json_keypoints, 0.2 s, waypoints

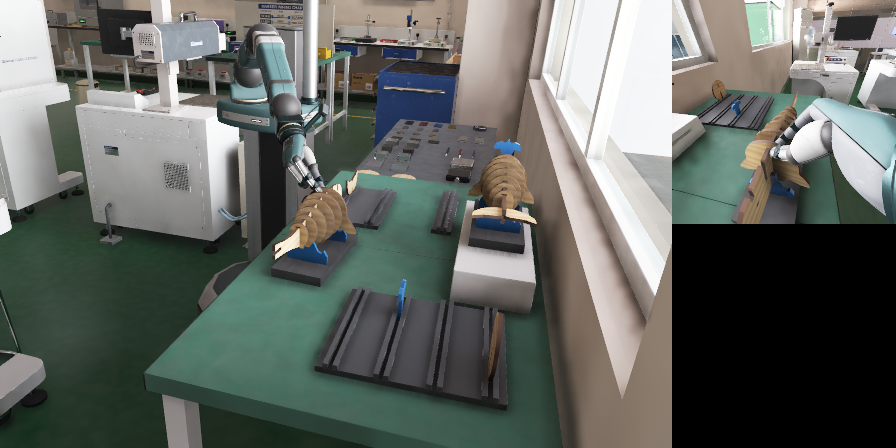R 597 647 149, -5 67 -74, 99 13 5, 0, tips 16 39 125, 16 55 126, 7 44 64. Base. Camera 1524 1250 541, -79 -47 -40, -53 85 3
{"arm": {"points": [603.2, 566.4, 237.8, 587.2, 645.8, 148.7, 607.1, 648.4, 149.7], "thumb": [15.7, 38.8, 125.1], "index": [16.0, 55.2, 125.9], "middle": [6.7, 44.2, 64.1]}, "base": [0.0, 0.0, 0.000]}

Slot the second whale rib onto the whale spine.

{"arm": {"points": [603.4, 566.5, 237.8, 587.4, 645.8, 148.7, 607.2, 648.4, 149.6], "thumb": [15.5, 36.6, 125.1], "index": [15.5, 57.3, 126.0], "middle": [6.6, 44.1, 63.9]}, "base": [-0.1, 0.0, 0.000]}
